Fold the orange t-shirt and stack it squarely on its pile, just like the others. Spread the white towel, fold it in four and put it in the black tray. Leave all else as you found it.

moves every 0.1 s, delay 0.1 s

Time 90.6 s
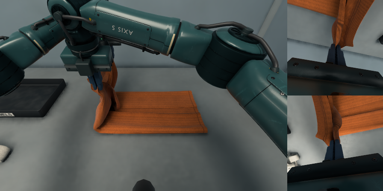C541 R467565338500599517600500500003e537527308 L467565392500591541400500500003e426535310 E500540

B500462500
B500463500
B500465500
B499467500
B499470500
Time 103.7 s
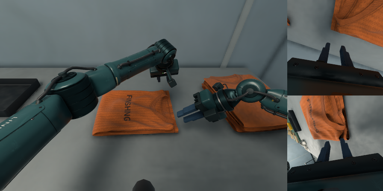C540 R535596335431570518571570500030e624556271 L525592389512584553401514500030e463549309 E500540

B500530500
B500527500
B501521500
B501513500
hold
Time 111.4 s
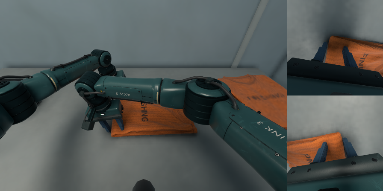C541 R475611334521598504402521500045e534551307 L473611384521596517598479500045e425554309 E500540

R500504500 L500504501
R500504499 L500505500
R500504499 L500504500
R500503500 L500504500
R500503500 L499504500
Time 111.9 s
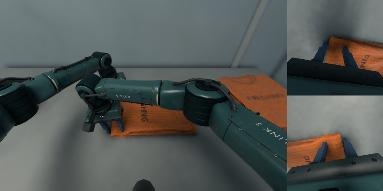C540 R475613334521598504402521500045e534552307 L473613384521596517598479500045e425555308 E500540

R499504500 L500505500
R500505500
hold
R500504500
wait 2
R500504500500500499497 L500505500500500499497
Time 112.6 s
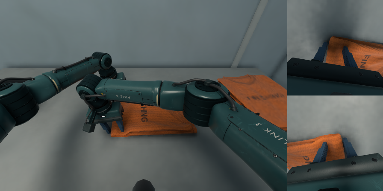C540 R475614334520598504402520500044e533553307 L473614384520596518598480500045e425556309 E500540

hold
R501503500 L502505500499500499497
R503503500499500500497 L503505500
R503504500 L504505500500501500497
R503503500500500499497 L505505500500501499500
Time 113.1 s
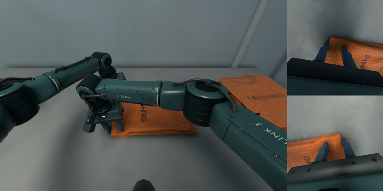C540 R475614334520598503402520500039e534553307 L473614384520596517598480501037e426556309 E500540

R504504500500500499500 L504504500500500499497
R503504501500500499497 L505504500
R504504501 L504504500500500499497
R504503501499500499497 L505505500
L504504500500500499497
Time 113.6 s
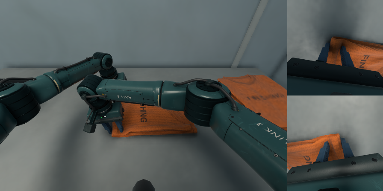C540 R475614334521598504402521500032e534553308 L474614384520596518598480500032e426556309 E500540

R503504501500500500497 L504505500
R503504501 L504505500500501499497
R503504501
R503504501499501499497 L503505500499500500497
R504504501 L504505500
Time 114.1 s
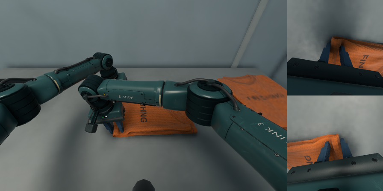C540 R476614334521598504402521499028e535553308 L475614384521596518598479500024e426556309 E500540

R503504501500500500497 L503505500500500500497
R503503501 L502505500
R502504500500500500497 L501505500500500500497
R503504500 L502505500
R502504501499500500497
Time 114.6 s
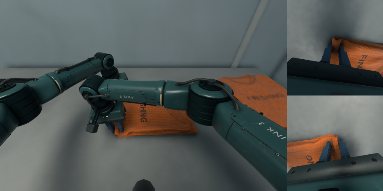C540 R477614334521598504402521500023e536553308 L475614384521596518598479500021e427556309 E500540

R503504501 L502505499
R502504500500500500497 L502505499
R503504500 L502506500
hold
hold
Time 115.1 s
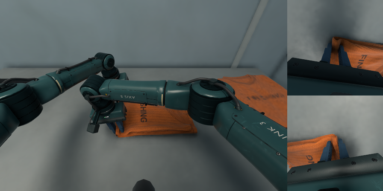C540 R478614334521598504402521499019e537553308 L476614384521596518598478500021e427556309 E500540

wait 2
R502504501499501501491 L502505499499500501490
R503503501499501501491 L502505499499500501490
R504504500499500500491 L503505500499500500492
R503504500500500500493 L503505500499500500494
R503505501499500500494 L501506500500500501495
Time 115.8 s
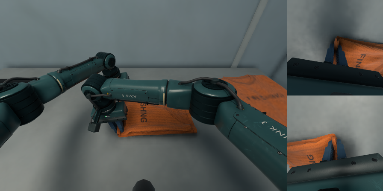C540 R478613334521598504402521499010e537553309 L477613384521596518598478500008e428556310 E500540

R502505501499500500495 L500506501
R502504500
L499505500499500500500
R501504501
R501503501
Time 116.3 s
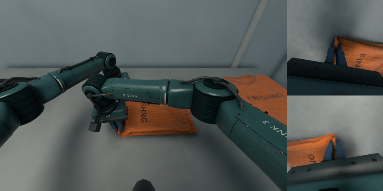C540 R479613334521598504402521499008e538552309 L477613384521596518598479500007e428556309 E500540

L500504500
hold
hold
R502500500 L500501501
R503496500 L502497501
R505491501501500500500 L504491501501500501500
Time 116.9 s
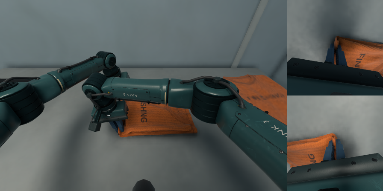C540 R479612334521598504402521499008e538552309 L478613384521596517598479500007e428555309 E500540

R505486501 L505486500
R506483500502500500500 L505482500502499500500
R506481500 L505481500
R506481500502500499500 L505480500502500500500
R506481500 L506480501502500500500
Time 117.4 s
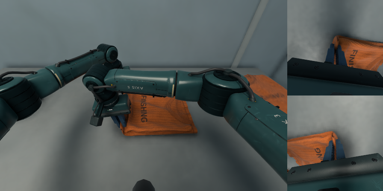C541 R482604334520598506402521500008e542548310 L480605384520596520598479500007e428552310 E500540

R505481500502500500500 L506481501
R505481500 L506482500501499500500
R505484500501500499500 L505483500
R505486500501500499500e505487501 L504485500501500500500
R503489500e504486501 L503489500501500500500e501496501
